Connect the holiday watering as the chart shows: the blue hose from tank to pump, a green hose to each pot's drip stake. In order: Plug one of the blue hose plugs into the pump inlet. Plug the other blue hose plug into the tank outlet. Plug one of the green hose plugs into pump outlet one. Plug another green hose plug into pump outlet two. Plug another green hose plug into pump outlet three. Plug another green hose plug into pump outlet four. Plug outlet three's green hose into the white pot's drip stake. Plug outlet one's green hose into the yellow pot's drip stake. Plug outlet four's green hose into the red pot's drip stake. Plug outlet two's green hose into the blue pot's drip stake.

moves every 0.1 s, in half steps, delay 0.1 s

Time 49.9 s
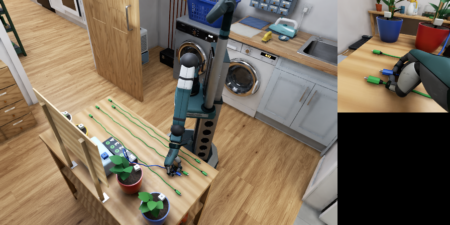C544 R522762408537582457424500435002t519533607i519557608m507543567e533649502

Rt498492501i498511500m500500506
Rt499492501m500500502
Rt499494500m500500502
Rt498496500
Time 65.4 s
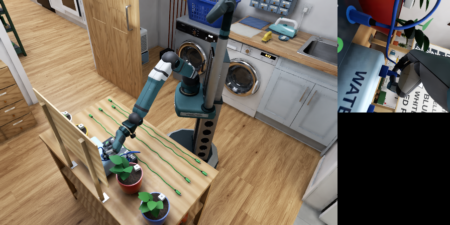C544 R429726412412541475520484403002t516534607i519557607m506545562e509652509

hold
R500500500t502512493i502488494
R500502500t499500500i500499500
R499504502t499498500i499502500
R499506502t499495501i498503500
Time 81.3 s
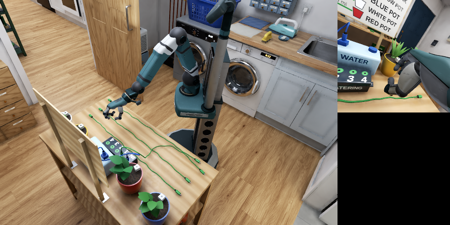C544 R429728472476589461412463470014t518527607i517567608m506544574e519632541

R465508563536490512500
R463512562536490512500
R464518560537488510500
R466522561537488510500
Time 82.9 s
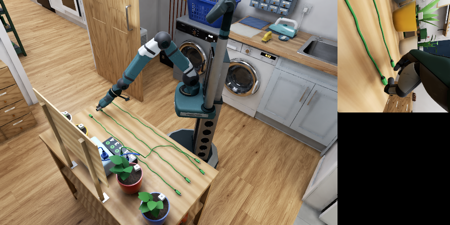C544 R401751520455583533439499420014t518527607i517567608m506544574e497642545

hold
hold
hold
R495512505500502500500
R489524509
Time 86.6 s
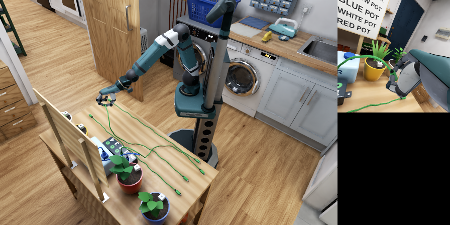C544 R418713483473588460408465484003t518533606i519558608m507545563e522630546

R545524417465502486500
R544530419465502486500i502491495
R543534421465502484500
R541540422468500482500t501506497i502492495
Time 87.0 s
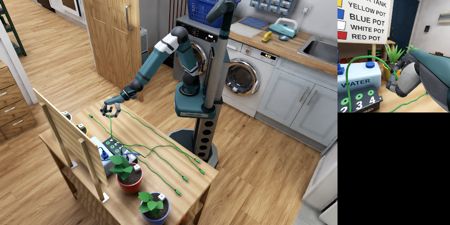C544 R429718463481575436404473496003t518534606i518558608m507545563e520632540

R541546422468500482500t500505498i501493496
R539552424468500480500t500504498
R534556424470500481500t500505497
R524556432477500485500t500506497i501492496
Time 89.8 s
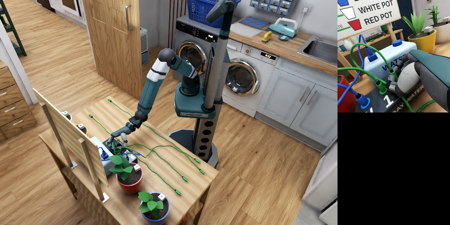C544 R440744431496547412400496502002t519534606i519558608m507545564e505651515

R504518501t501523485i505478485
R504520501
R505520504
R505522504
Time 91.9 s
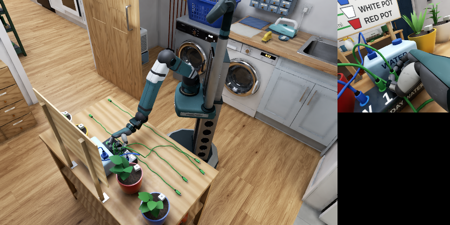C544 R441746431496547412400495502001t519535606i519558609m507544565e504652514

Rt498491501i499510500m500500506
Rt498491501m500500505
Ri500502500
Rt499496500
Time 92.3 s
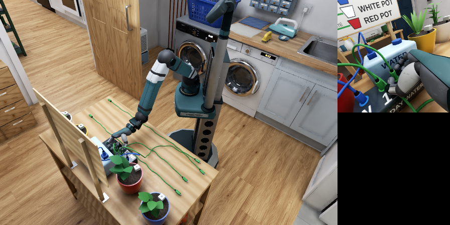C544 R441746431496547412400495502015t517526606i517568608m507544573e504652514

Rt499498500i500499500
hold
R500498506t500502500i500499500
R501486525501502502500i500498499
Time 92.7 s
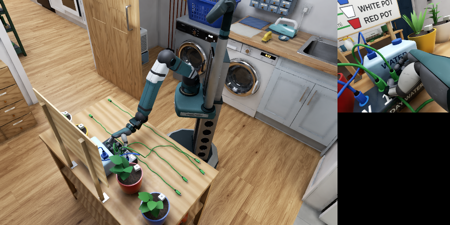C544 R441746431496547412400495502017t517523606i517568608m507544574e504652514

R503470549507502506500t501503500i500499500
R500458571514502510500t500502499i500497499m500500499
R495454584521502514500t500501500i500500501m499500500
R489460582528500518500t500501500
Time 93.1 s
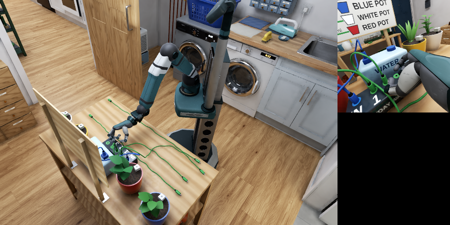C544 R441740443491553415401489503013t517526606i518565607m507544574e507646520

R485468575531498521500i500502501m500500501
R482474570533496522500
R481476567534496520500
R481476567534496520500
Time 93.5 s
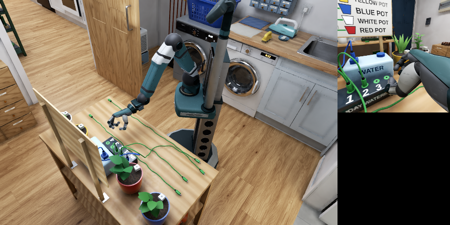C544 R437734459483569429404473497013t517527606i518567608m506544574e513637532

R480476569534496518500
R480478569534496518500
R481482567535496516500
R481486567535496516500
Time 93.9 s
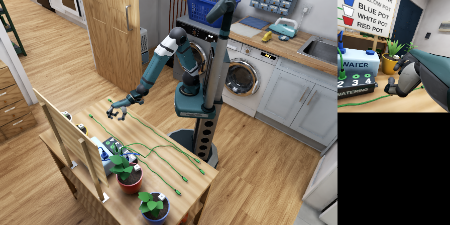C544 R433729474475581447408462486013t517527606i518567608m506544575e518633540

R480490569535494514500
R480494569535494514500
R480498569535494514500
R480502569536494512500
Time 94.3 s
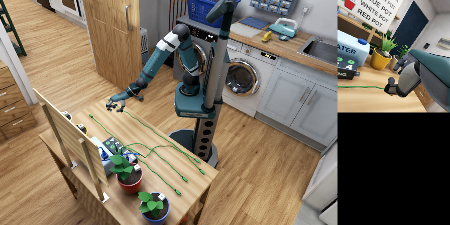C544 R429728489467589468414458472013t517527606i518567608m506544575e523630546

R480506569537494510500
R480510569537492510500
R480514569537492510500
R480520571537492509500
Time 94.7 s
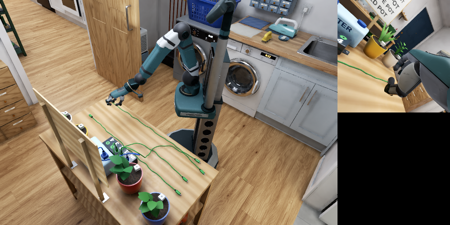C544 R425729502461591488419460458013t517527606i518567608m506544575e524629549

R480524571537492509500
R480528571538492507500
R480530569538490507500
R480532571538490505500
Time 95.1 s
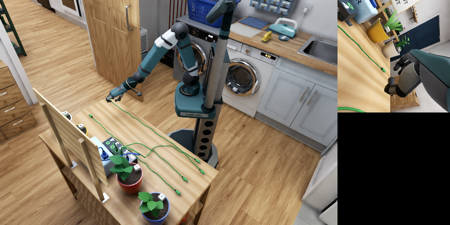C544 R420735519455589512425470441013t517527606i518567608m506544575e521630551

R480532571536490504500
R482532572536490504500
R480534571537490502500
R477540564533490501500
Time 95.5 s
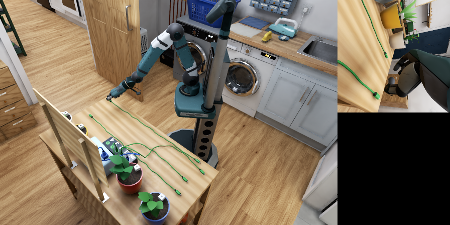C544 R416741534451581532431486429013t517527606i518567608m506544575e515632552

R478546554527492501500
R481544538520494502500
R485538523513496499500
R492522512506498500500
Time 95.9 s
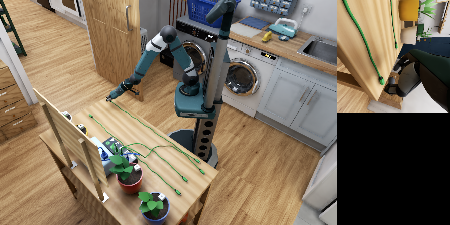C544 R412749544448574542435498424013t517527606i518567608m506544575e506636553

hold
hold
hold
R492512506500502500500
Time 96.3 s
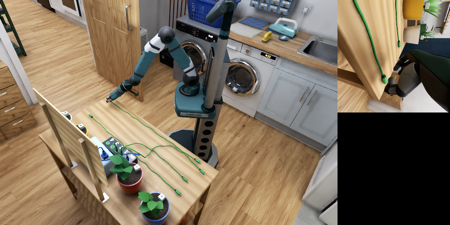C544 R411752545448573544436500423013t517527606i518567608m506544575e503638553

R486524513
R483530516500504500500
R484526514
R486522513500504500500
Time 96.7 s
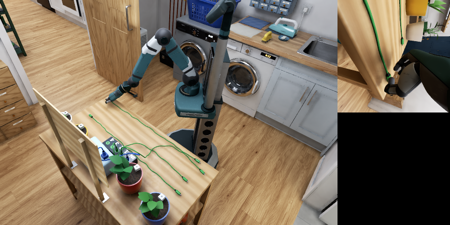C544 R408757548449573545434500425013t517527606i518567608m506544575e499640553

R488520511t500505500i500495500
R491514508
R495508505i500495500
R497504503i501494500
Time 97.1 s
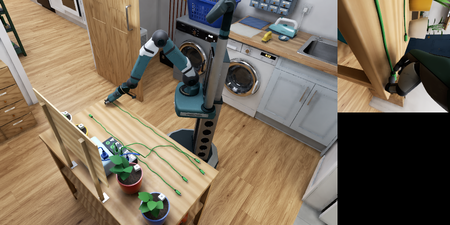C544 R406760550450573546433500426009t517530606i518564608m506544575e494643554

hold
R501502502500500500500t501501500i501495500
Rt500498500i500499500
R502500501t500502499i500497498m500500498
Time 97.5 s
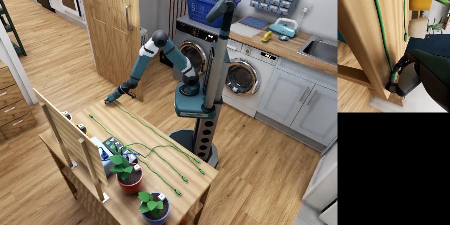C544 R406760550449573546433500426005t518532607i518559608m506544575e494643554

R502476499496504499500t500506497i501494496m500500497
R504446495490508499500m500500497
R506418493481512501500t501502498i501497498m500500497
R505402491475518499500t500501499i500498499m500500497
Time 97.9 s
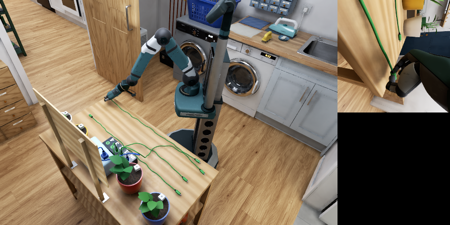C544 R406753549451576544430496428003t518533606i518559607m506544572e498640554

R503398490471520498500m500500497
R503402488469520499500m500500497
R502410484469520499500t500503499i501496498m500500497
R505416476467520499500
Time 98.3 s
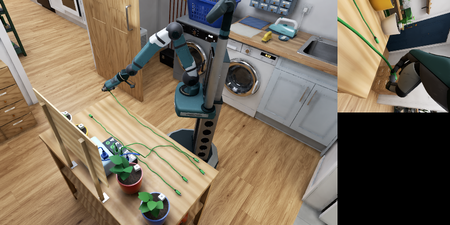C544 R407732547457584533421482442004t518533606i518559607m507544568e514632556

R508428465465518498500m500500497
R511440453465514498500
R515454440466512496500
R518466428464510496500
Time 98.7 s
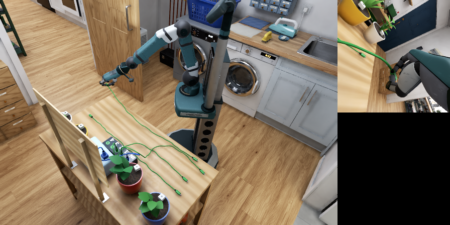C544 R410718538461591516414471458003t518533606i519559608m507544565e525629556

R521474419464508496500i501495498m500501499
R523484411464506494500t500504498i501494498
R525490405462506493500t500505498i501493497m500501499
R527496399463504491500t500506497i501492496
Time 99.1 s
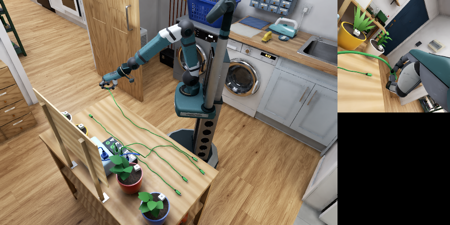C544 R414713522465594497411465470003t518533606i519559608m507545564e529628555

R528502396463502490500t500507497m500500499
R528506396463502490500t500507496i501491495
R528508396464504488500
R528512396464502488500
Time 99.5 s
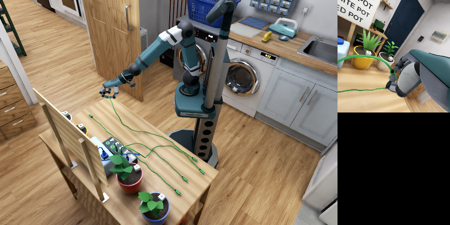C544 R419713501471592472408465482003t518533606i518559608m507545563e528628552

R527518398465502486500
R527524399465504484500
R526528401465504484500
R526532403466504482500
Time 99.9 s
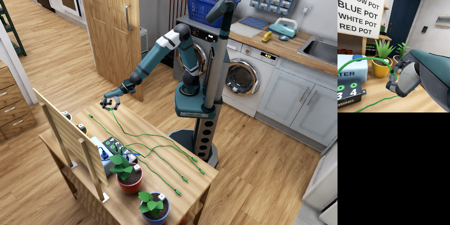C544 R425717476480583448404474494003t518533606i518559608m507545563e524630546

R525538405468504480500
R525544405468504480500
R523550407468504480500
R519554412472504482500
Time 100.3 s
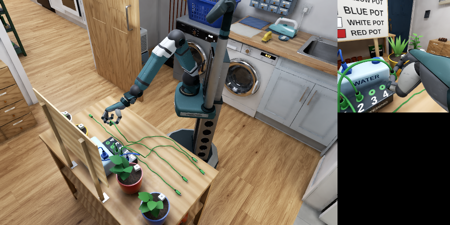C544 R431726455490571430401488502003t518533606i518559608m507545563e516634536

R513558427479502486500
R506558441484500489500
R503548459490500493500
R499536473
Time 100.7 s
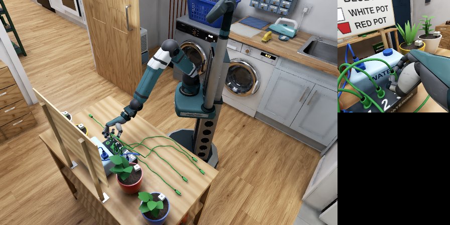C544 R433738440495561421400498505003t518533606i518559608m507545563e508643524

R500520485t500506497i501492496
Rt500503498i501495497
Rt500502499i501496498
hold
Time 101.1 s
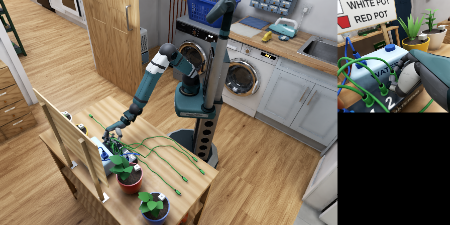C544 R433741437496560420400499504003t518533606i518559608m507545563e506646520

Rm500500501
hold
hold
hold
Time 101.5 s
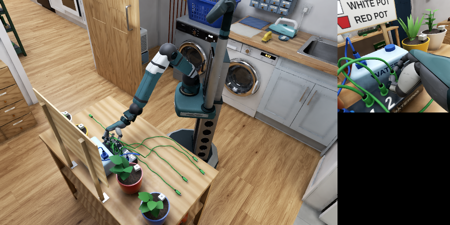C544 R433741437496560420400499504003t518533606i518559608m507545563e506646521

R502508501496502499500
R502516501492502500500
R502516501
R500512500
